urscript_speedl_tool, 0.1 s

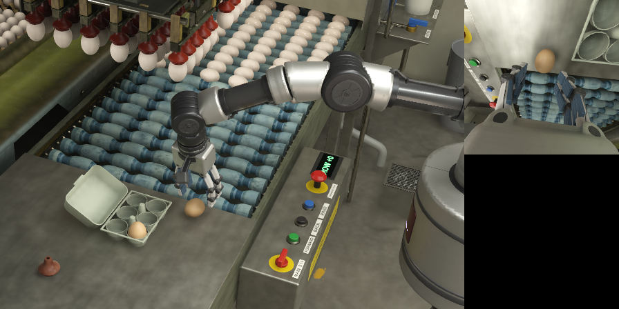R 7 1113 1427, 13 96 24, -88 0 48, 66. Camera 1177, 4 58 82, 100 -8 0

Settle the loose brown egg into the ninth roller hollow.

speedl(in_tool([0.020, -0.001, 0.055, 0.00, 0.00, 0.00]), a=5)
rq_move(136)
